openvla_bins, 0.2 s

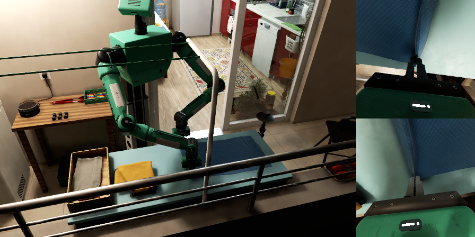R 77 327 1579, 1 85 52, 99 -9 12, 2. L 21 164 1810, 1 81 59, -98 14 -16, 8. Base. Camera 2013, 1 -82 -58

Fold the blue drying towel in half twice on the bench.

125 128 126 128 127 126 5 125 128 125 128 128 128 18 128 128 128
